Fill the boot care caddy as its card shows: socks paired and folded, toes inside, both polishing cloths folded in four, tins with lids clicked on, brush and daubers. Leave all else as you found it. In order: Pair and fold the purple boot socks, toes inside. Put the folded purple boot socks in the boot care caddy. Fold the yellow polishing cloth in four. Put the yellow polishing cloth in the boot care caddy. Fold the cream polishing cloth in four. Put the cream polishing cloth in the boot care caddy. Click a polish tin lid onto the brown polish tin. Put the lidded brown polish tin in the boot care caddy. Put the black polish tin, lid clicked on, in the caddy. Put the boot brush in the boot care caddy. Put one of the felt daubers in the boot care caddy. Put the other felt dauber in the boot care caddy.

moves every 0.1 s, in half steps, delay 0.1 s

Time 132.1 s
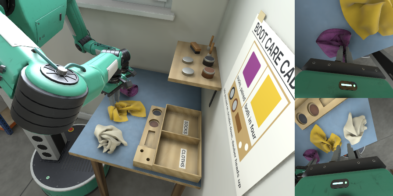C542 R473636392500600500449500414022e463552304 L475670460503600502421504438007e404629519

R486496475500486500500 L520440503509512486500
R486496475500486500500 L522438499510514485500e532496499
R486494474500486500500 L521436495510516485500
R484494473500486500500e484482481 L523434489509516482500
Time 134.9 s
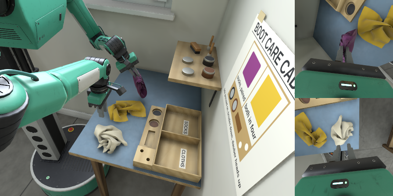C542 R464634372500600500481500402022e447545288 L496639449553584511418554480007e427623521

hold
hold
hold
hold
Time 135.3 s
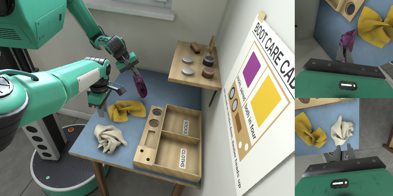C542 R464634372500600500481500402022e447545288 L496639449553584512418554480007e427623521

L505496491500504494500
L515494478502508488500
L523494468504512484500
L529494462503514482500
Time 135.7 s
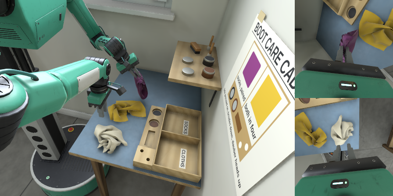C542 R464634372500600500481500402022e447545288 L498638445558581510421559483007e428623520

L531494458503516482500
L531494458503516480500
L532494459503516480500
L532494459503516482500
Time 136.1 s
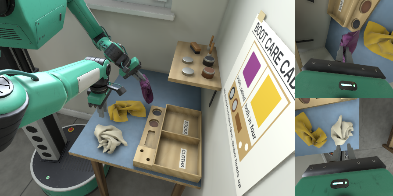C542 R464634372500600500481500402022e447545288 L505637436570572505429570494007e433622517

L534496459501514481500
L534498459501514481500
L535502458498514482500
L535506458497514484500
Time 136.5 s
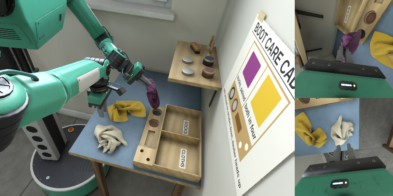C542 R464634372500600500481500402022e447545288 L514637426579561498439579502007e437621514

L535510458497514484500
L537514458498514482500
L538514461498514482500
L537516463497514484500
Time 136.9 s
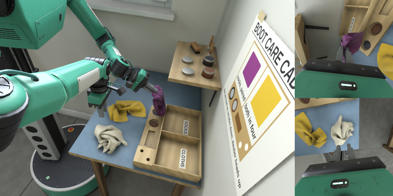C542 R464634372500600500481500402022e447545288 L522640416585551489450586506007e441620510

L540516468497512484500
L543514471497510486500
L543514476497506490500e526490476
L542514479498502493500
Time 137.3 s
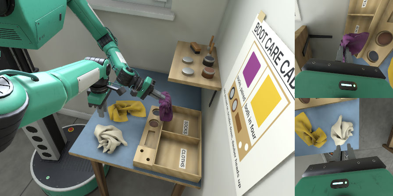C542 R464634372500600500481500402022e447545288 L532644409589541481460591509007e444618505

L535510485
L522506491499500497500
L510500497
hold
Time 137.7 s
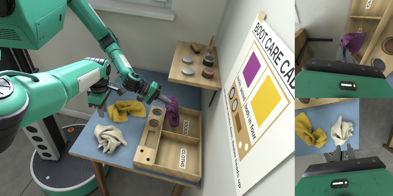C542 R464634372500600500481500402022e447545288 L539646405590539481462592508007e448617500

hold
hold
hold
hold
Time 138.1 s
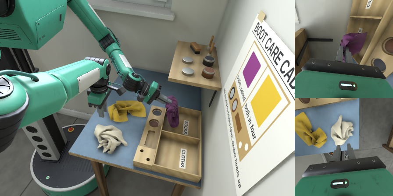C542 R464634372500600500481500402022e447545288 L539646405590539480462592508007e448617500

hold
hold
hold
hold
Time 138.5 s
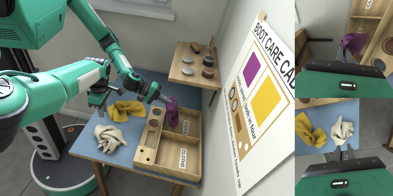C542 R464634372500600500481500402022e447545288 L539646405590539480462592508007e448617500

hold
hold
hold
hold
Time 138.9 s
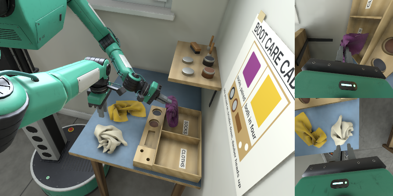C542 R464634372500600500481500402022e447545288 L539646405590539480462592508007e448617500

hold
hold
hold
hold
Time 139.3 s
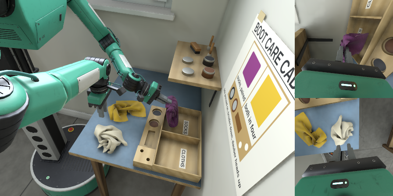C542 R464634372500600500481500402022e447545288 L539646405590539480462592508007e448617500

hold
hold
hold
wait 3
L505500498
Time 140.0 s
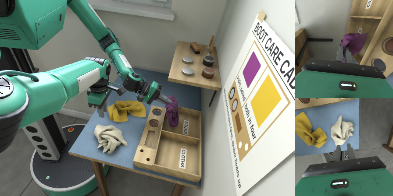C542 R464634372500600500481500402022e447545288 L539646405590539480462592508007e448617500

L513502494
L519504490
L520506486
L520506486
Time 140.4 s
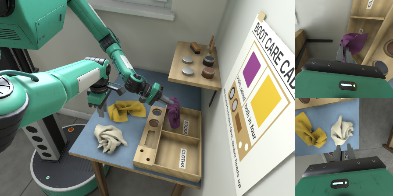C542 R464634372500600500481500402022e447545288 L542647404590539480462592508007e450616497

L521506489
L521508491
L521510491
L521510491
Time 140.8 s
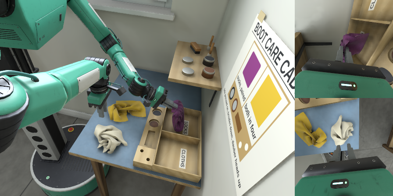C542 R464634372500600500481500402022e447545288 L547649401590539481462592508007e452615492

L522510493
L524512494499500502500
L524512492501500503500
L524514494501500503500
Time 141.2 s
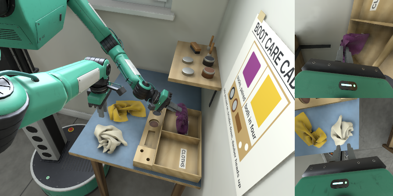C542 R464634372500600500481500402022e447545288 L553652398590539480462592508007e454613486

L520516492501500503500
L511518498500500504500
L503518499502502507500
L492522504503500510500
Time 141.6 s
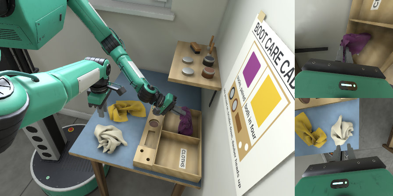C542 R464634372500600500481500402022e447545288 L558656396589542481459591509007e456611481

L483526504501500513500
L478528507503500516500
L478526509505500515500
L478526509504500517500
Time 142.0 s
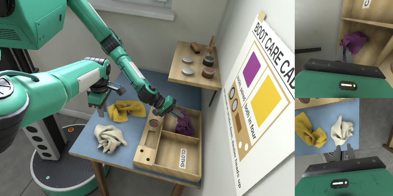C542 R464634372500600500481500402022e447545288 L555662397584551482450586511007e456611480

L476524506504500518500e506492500
L476522506505500521500
L476524506505500521500
L478524507505500521500
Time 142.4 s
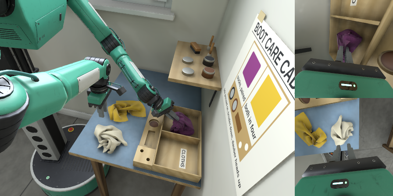C542 R464634372500600500481500402022e447545288 L551668398578561483441579513007e456610481

L481522506503500520500
L485516505503500516500
L490512505502500511500
L493504502
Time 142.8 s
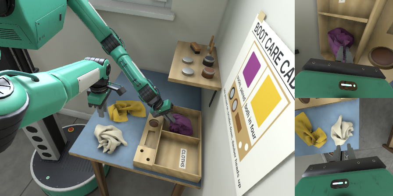C542 R464634372500600500481500402022e447545288 L547674399567573486429568516007e457610480

L496498500501500503500
L497498501
hold
hold
